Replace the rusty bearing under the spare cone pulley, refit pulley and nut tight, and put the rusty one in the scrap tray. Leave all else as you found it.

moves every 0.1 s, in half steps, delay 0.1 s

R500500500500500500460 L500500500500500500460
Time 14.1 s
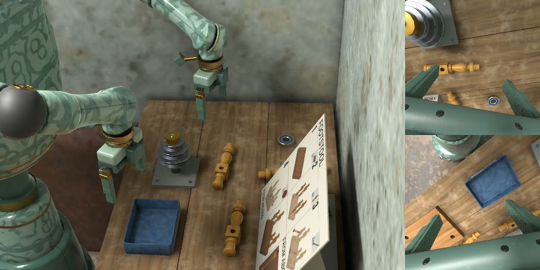C538 R445760534500600500547500588110e415668480 L495774627500600499546500589110e443696674

R502494500500514500460 L504490491502508502460
R504486503500536500460 L511476476503518505474
R507474504500562500477 L523460456507532507500
R511468506502584500500 L532448441508544510500
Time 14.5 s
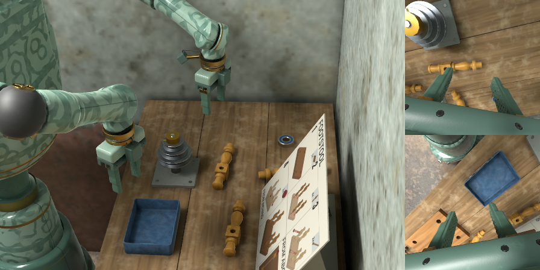C538 R446759534500600500562500579047e415668480 L496770624498600501554500584066e445697672

R513464507500598500500 L536440432510552512500
R513462507500602500500 L538438430512554513500
R513460507500602500500 L538436430512554511500
R513462507500602500500 L540436431515554509500
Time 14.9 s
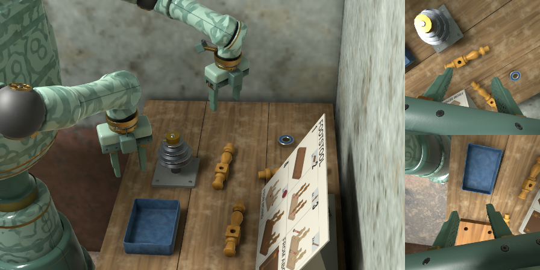C538 R449751536500600500598500520047e415667479 L504758609492599511581500559066e456700658

R513462507500602500500 L540436431515554507500
R513462509500602500500 L541436429515554505500
R513462509500602500500e500504500 L542436431516554503500
R513462509500602500500e500508500 L542436431516554501500e542450414
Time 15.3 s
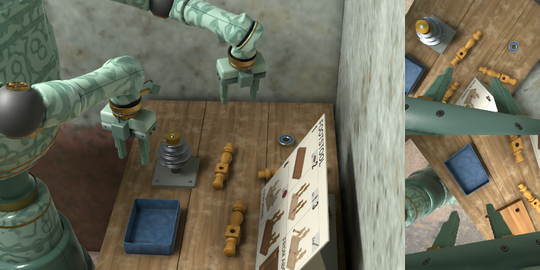C538 R452743537500600500586500449047e415666479 L513745595494597524597500523066e467696639

R513462507500602500500 L543436429516552501500e535440417
R513462507500602500500 L545436429515552499500e527442416
R511462508500602500500 L545438429515554497500e515458413
R511462508500602500500 L545436429515554495500
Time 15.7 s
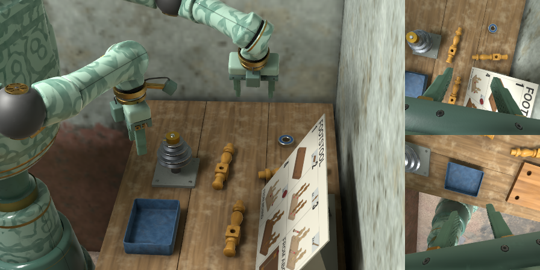C538 R455735539500600500529500404047e415667480 L522731580505593536599501484066e475685620

R513462507500602500500 L545436427515554495500
R513462507500602500500 L545438427514552493500
R513462507500602500500 L539446436510546492500
R513462509500602500500 L530458453507536493500
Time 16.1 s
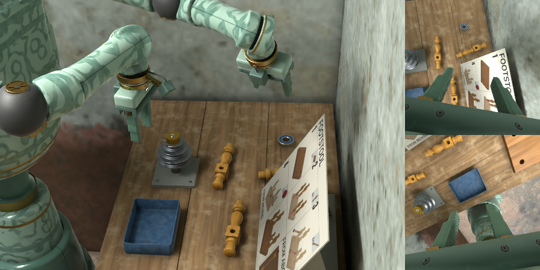C538 R457727540500600500457500410047e416667481 L532718565523588540586501449066e475678602

R512462511500600500500 L518476471505522495500
R513462509500600502500 L508492489
R513462507500602502500 L502498498
R513462507500602500500e505504515
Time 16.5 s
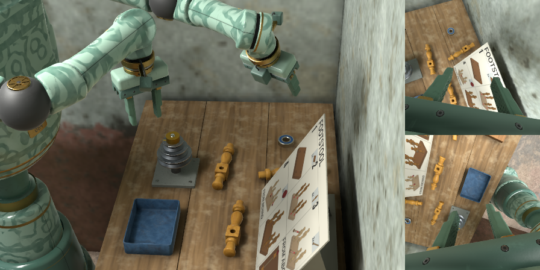C538 R460719542500600500407500462047e417666484 L535713560531586540578501438066e474675595

R513462509500602500500
R513462509500600500500
R511466506500588500500
R507474504500568500500
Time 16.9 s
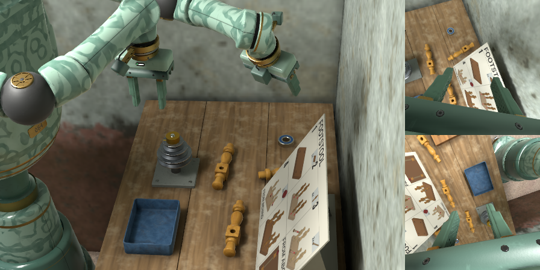C538 R463711543500600500406500534047e418666487 L535713560531586540578500438066e474675595

R504486503500542500500
R502494502
hold
hold
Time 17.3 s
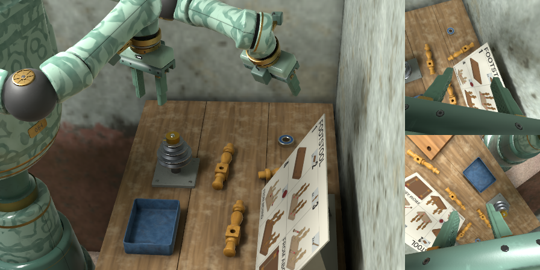C538 R464709544500600500418500557047e419666489 L535713560531586540578500438066e474675595

hold
R498500500500500500500 B500502505
B498506517
B496511534
B495516549
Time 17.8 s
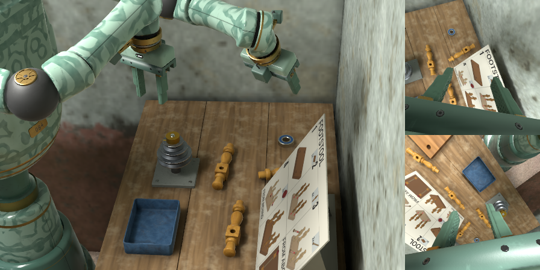C538 R465709546500600500416500555047e420666491 L535713563530586541579501439066e473675598

L498500508498500500500 B493520561
L499500504 B492522569
B492523572
B492522569
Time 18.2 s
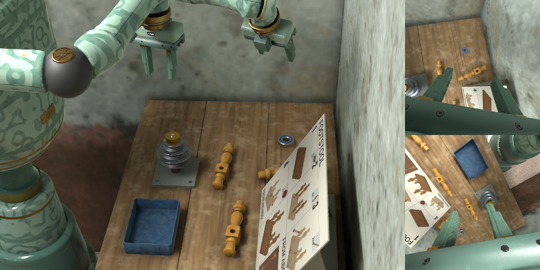C538 R468709572500600500408500540047e433666510 L535714601523587544588500453066e468675624

B493520562
B494517551
B496512537
B498507520
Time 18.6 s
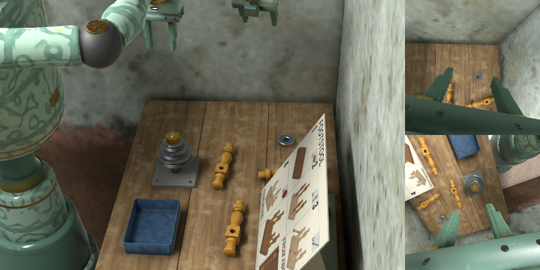C538 R467709600500600500403500523047e444666532 L527713641515587548595500470066e457675651

hold
hold
hold
hold
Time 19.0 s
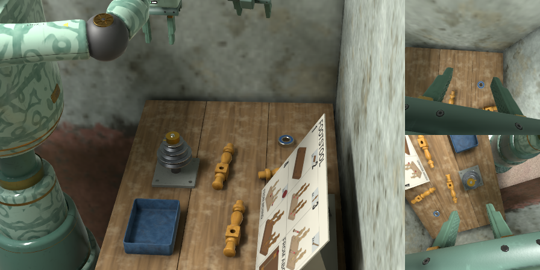C538 R466709605500600500402500519047e446665537 L525713647513587548596500474066e454675656

hold
hold
hold
hold
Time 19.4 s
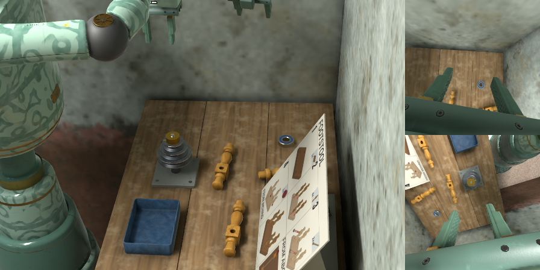C538 R466709605500600500402500519047e446666537 L525713648513587548596500474066e454675656

R498502500 L498502500
R498510500e502504498 L498510502e500514498
R500520500e504512499 L500520500e502530498
R500530500e507522497 L500532498e504542501
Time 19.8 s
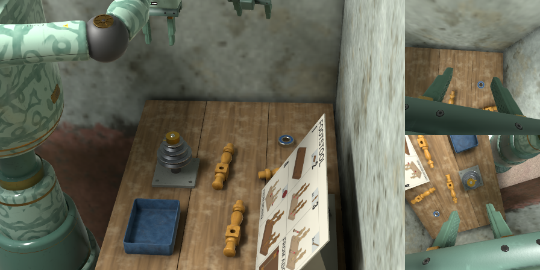C538 R466710605500600500402500519047e446666536 L525714648513586548596500474066e454676656

R500540500e507534497 L500540500e504552503
R500548500e507538497 L500548502e504554503
R498552500e507542497 L500554500e504556503
R498550500e507544497 L500550500e504556503
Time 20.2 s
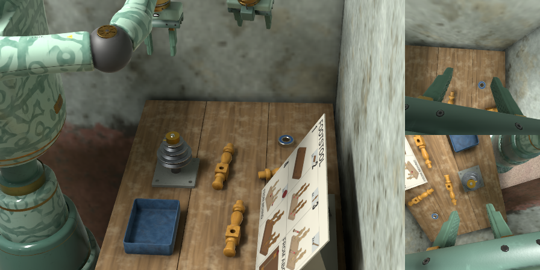C538 R466718605500600500402500519047e447672536 L525723647513587548596500473066e455686656

R500542500e509540498 L500542500e505550505
R500538500e509538498 L498538500e505548505
R498538500e509536498 L498538502e505546505
R498538500e509534498 L498538500e505544505
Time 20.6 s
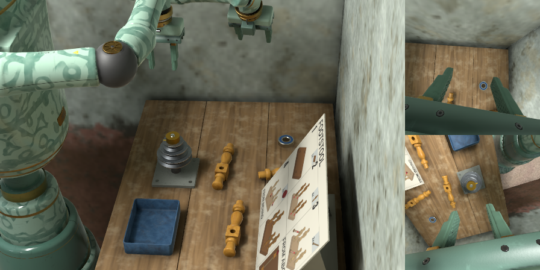C538 R466728605500600500402500519047e449681535 L525733647513587548596500474066e456697657

R500536500e509534498 L500538500e507544505
R500538500500500502500e511538498 L500538500e507546505
R498538500e511538498 L500536500e509546506
R498540500e511540498 L498540500e509546508
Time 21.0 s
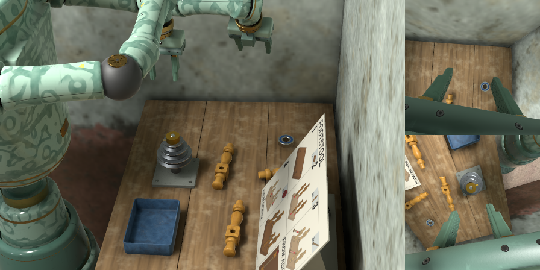C538 R466736605500600500402500519047e450689535 L525741648513587548596500474066e457707658

R500540500e511540496 L498540500e508544510
R500542500e511540496 L500542500e508544510
R498540500e511540496 L500540500e510542510
R498540500e513540496 L500540500e510540512
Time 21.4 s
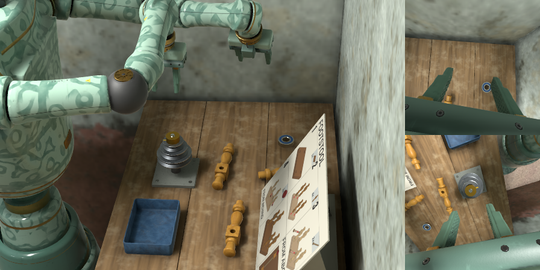C538 R466744605499600500402499519047e452697534 L525749647513587548596500474066e459716661

R500540500e513540496 L498538500e511538515
R498542500e513542496 L498540500e511538515
R498540500e513542496 L500540500e511534516
R498540500e513540496 L500540500e513528517
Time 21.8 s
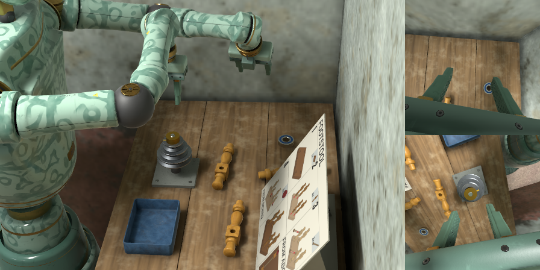C538 R466754605499600500402499519047e455706534 L525759647513587548596500473066e461725664

R500540500e513538496 L498540500e513526519
R498540500e515538497 L498538500e512522521
R498536500e515536497 L498534500e514516521
R498528500e515532499 L498526500e516510522
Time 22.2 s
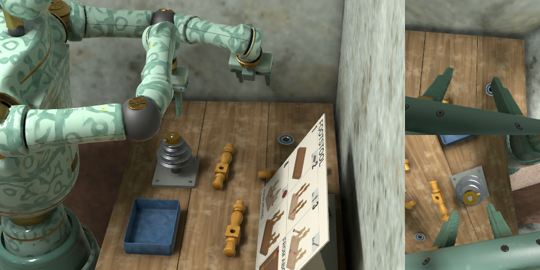C538 R466762605499600500402499519047e458714533 L525767647513587548596500474066e463731668

R498518500500500498500e513520498 L498516500e513502517
Le506492511
L496498499
hold
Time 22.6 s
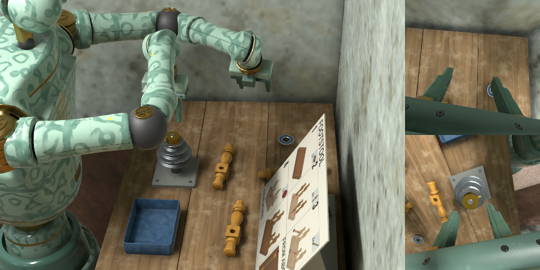C538 R466767605500600500402500520047e460718533 L525771647513587548596500474066e466731671

hold
hold
R502504500500488500500
R502508500500474500500
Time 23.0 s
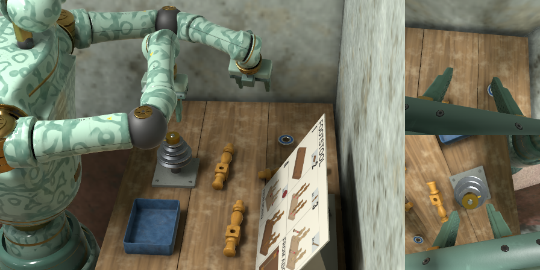C538 R466767605500600500402500520047e460718533 L525771648513587548596500474066e466730671

R504510503500464500500
R505512503500462500500 L500500500
R506516501500468500500
R504522501500474500500
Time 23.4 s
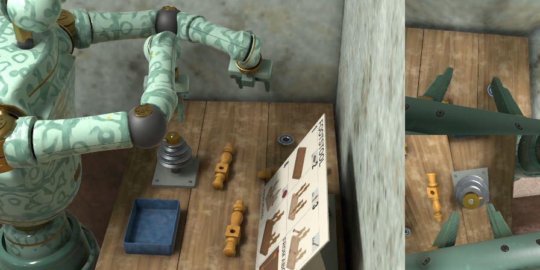C538 R467769605500600500400500497047e460718533 L525771648513587548596500474066e466731671

R502532500
R500538502500494500500
R498542500
R498540500
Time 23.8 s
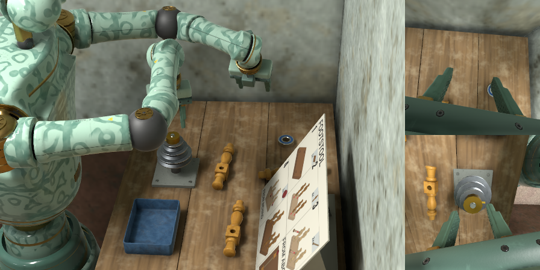C538 R468775605500600500401500485047e460721534 L525771648513587548596500474066e466731671

R498538500
R498534500
R500522500
R500508500
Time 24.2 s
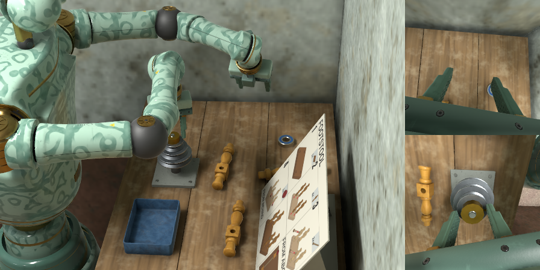C538 R468783605499600500401499484047e460726534 L525771647513587548596500474066e466731671

hold
R498498500500500500477
hold
R500500500
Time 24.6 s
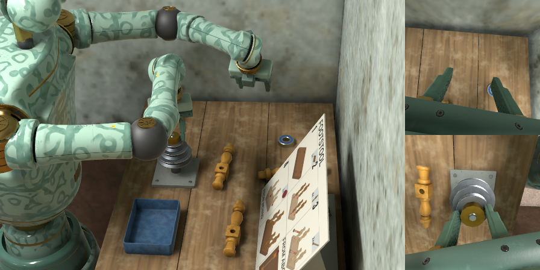C538 R468784605500600500401500484042e460727534 L525771648513587548596500474066e466731671

hold
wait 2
R500500500500456500500
R500500500500412500500
R500500500500388500500
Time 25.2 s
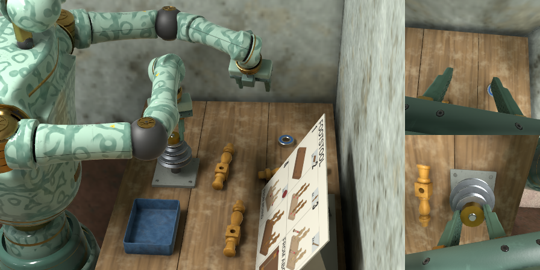C538 R468784605499600500403499475036e460726534 L525771647513587548596500474066e466731671

R500500500502386498500
R500500500502386498500
R500500500502386498500
R500500500502386498500
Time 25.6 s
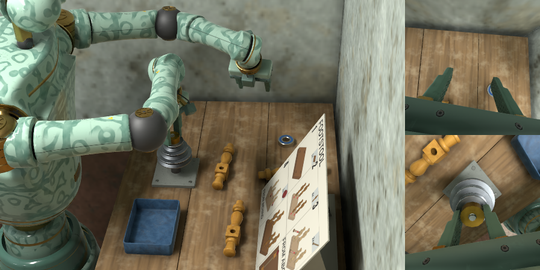C538 R467784605499600500451499413036e460720534 L525771648513587548596500474066e466731671

R500500500502388498500
R500500502502388500500
R500500502502388500500
R500500502502388500500
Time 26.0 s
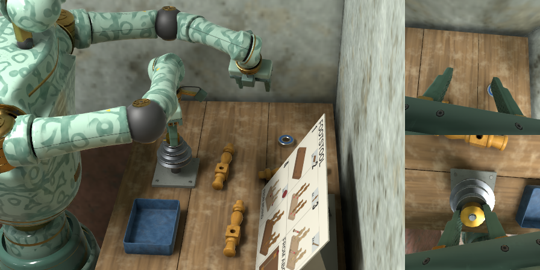C538 R468784605499600499529499404036e460715535 L525771647513587548596500474066e466731671

R500500502502388500500
R500500502504388501500
R500500502504388501500
R500500502502388500500
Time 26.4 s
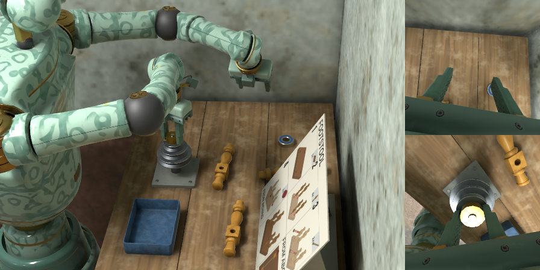C538 R468784605500600499589499455036e459711536 L525771647513587548596500474066e466731671

R500500502502388502500
R500500502502388502500
R498500502502388502500
R498500502502388502500
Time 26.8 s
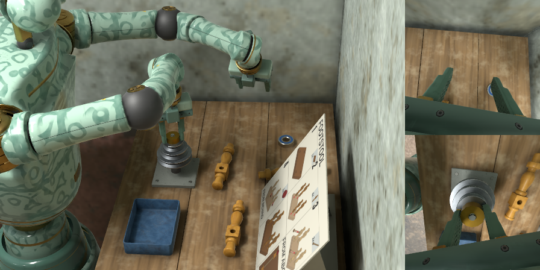C538 R468784605500600499597500524036e459708537 L525771647513587548596500474066e466731671

R498500502502388502500
R498500502502388502500
R498502502502390502500
R498502502502390502500
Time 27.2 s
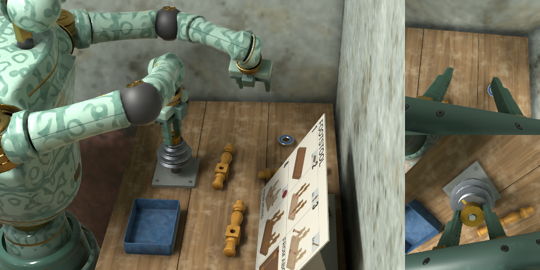C538 R468784605500600500541500591036e458705538 L525771647513587548596500474066e466731671

R498502502502388502500
R498502502500388500500
R498502502500396500500
R498502500500432502500
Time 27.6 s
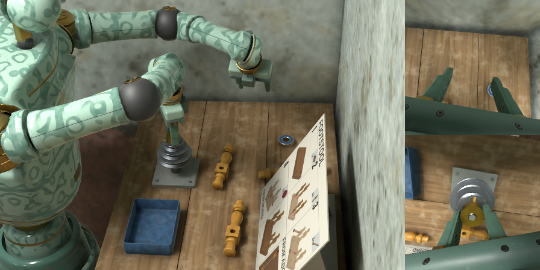C538 R468784605500600500463500593036e458704538 L525771647513587548596500474066e466731671

hold
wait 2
R500500500500500500500
hold
hold
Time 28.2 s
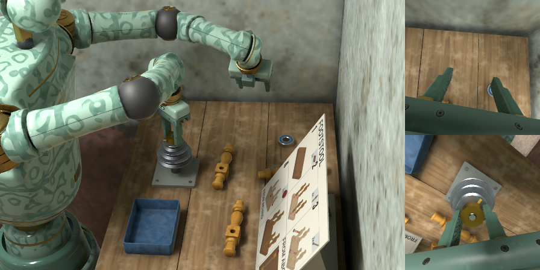C538 R468784605500600500437500578036e458703539 L525771648513587548596500474066e466731671

hold
R500500500500500500500
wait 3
R498500500500512500511
R498502502500530502500
R498502502500562502500
R498500500500590500500
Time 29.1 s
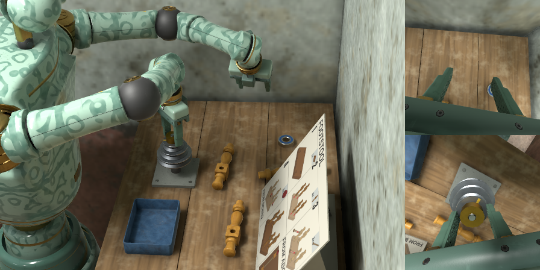C538 R468784605499600500449500586047e458703539 L525771648513587548596500474066e466731671

R500498500500604500500
R500498500500606500500
R500500500500606500500
R498500500500606500500
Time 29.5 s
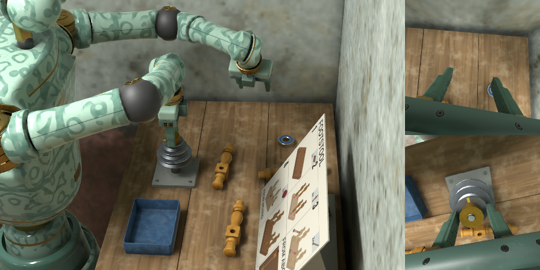C538 R468784605499600500520500598047e458705538 L525771648513587548596500474066e466731671

R498498500500608500500
R498498500498608500500
R498500500498606500500
R500500500500606500500
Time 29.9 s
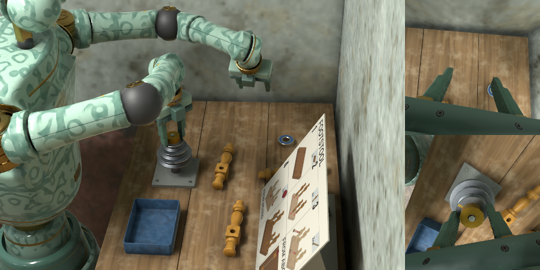C538 R468784605500600500583500556047e458706538 L525771647513587548596500474066e466731671

R500498500500606500500
R500498500500608500500
R498498500500608500500
R498500500500606500500e504520493
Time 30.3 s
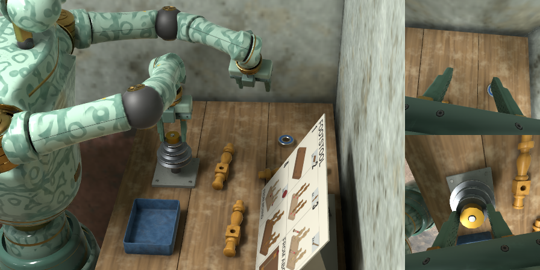C538 R468784605500600500598500481047e459708537 L525771648513587548596500474066e466731671

R498500500500606500500
R500500500500606500500
R500498500498608500500
R498498500500608502500
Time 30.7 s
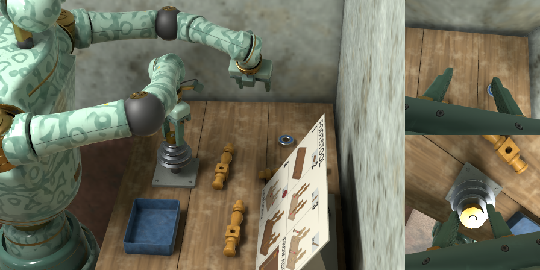C538 R468784605500600500565500424047e460711536 L525771647513587548596500474066e466731671

R498500500500606500500
R500500500500606500500
R500498502498606500500
R498498500498608502500
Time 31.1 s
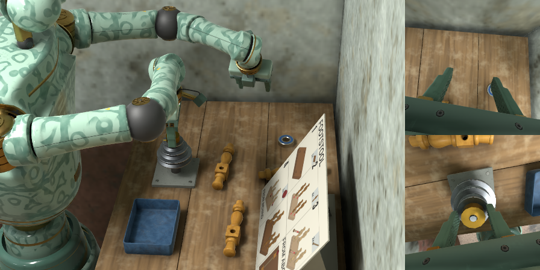C538 R468784605500600500484500401047e460714535 L525771647513587548596500474066e466731671

R498500500500608500500
R500500500500608500500
R498500500500606500500
R498498500500600502500
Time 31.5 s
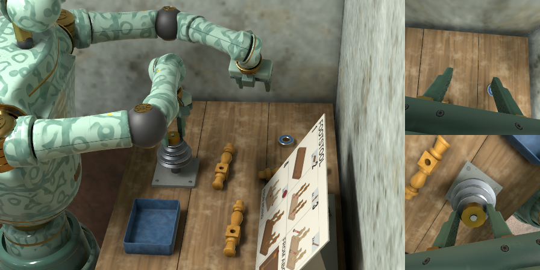C538 R468784605500600500425500433047e460718534 L525771647513587548596500474066e466731671

R498498500500574500500
R500498500500542500477
R498500500500520500500
R502500500500500500500
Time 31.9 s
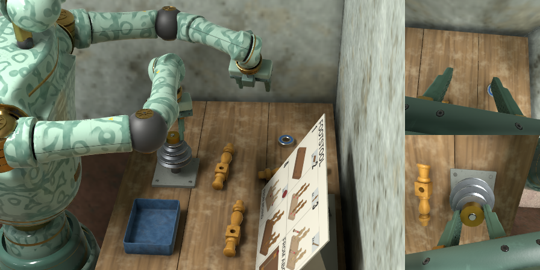C538 R468784605499600500401499483037e460721534 L525771647513587548596500474066e466731671

R502500500500458500500
R500500500500414498500
R502500500500392498500
R502500500500386498500
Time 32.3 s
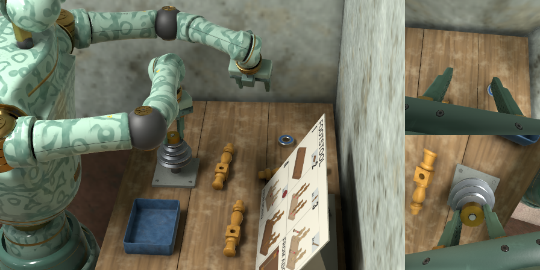C538 R468784605499600500415499448036e460720534 L525771647513587548596500474066e466731671

R502500500500388498500
R502500500500388498500
R502500500502386498500
R502500502502386498500
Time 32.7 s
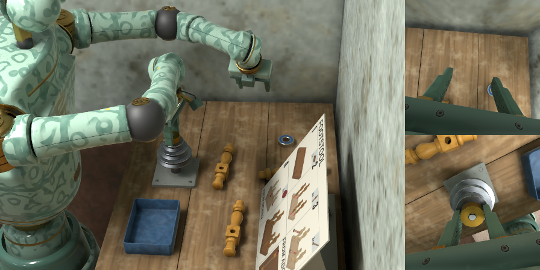C538 R467784605499600499478499402036e460715535 L525771647513587548596500474066e466731671

R502500502502386498500
R502500502502386498500
R502500502502386498500
R502500502502388500500
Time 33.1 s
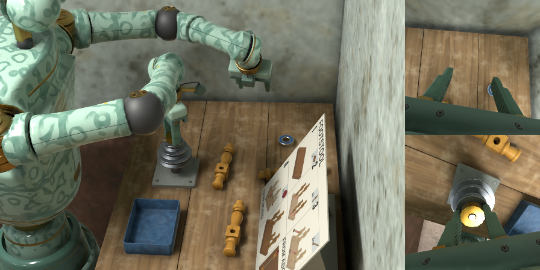C538 R467784605499600499547500412036e459711536 L525771647513587548596500474066e466731671

R501500504502388500500
R501500504502386500500
R501500504504386501500
R501502504504386501500
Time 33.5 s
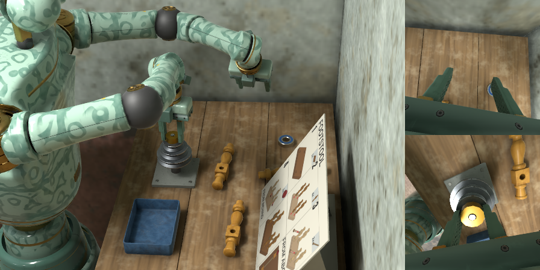C538 R468784605500600499598500482036e459708537 L525771647513587548596500474066e466731671

R499502504502386500500
R499502504502386500500
R499502504502388500500
R499502504502388500500
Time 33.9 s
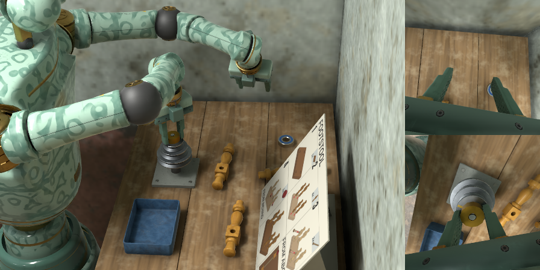C538 R468783605500600499581500559036e458705538 L525771647513587548596500474066e466731671

R499502504502386500500
R499502504502386500500
R497502504502386500500
R497502504502386500500
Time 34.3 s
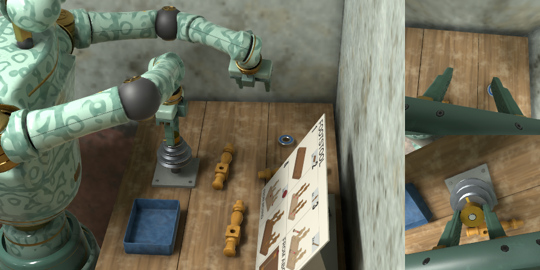C538 R468783605500600499514501599036e458703539 L525771647513587548596500474066e466731671

R498502502502386502500
R498502502502394502500
R498502502502432502500
R498502502502472500500
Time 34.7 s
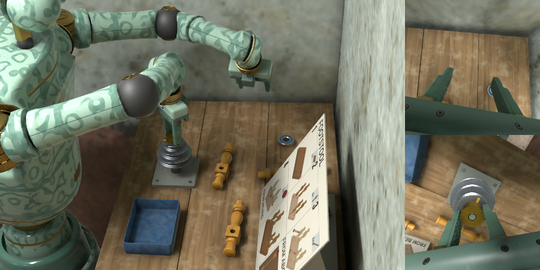C538 R468783605500600499448501585036e457702539 L525771648513587548596500474066e466731671

hold
hold
R500500500500500500500
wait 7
R500500500500502500511
R498500500502512500500
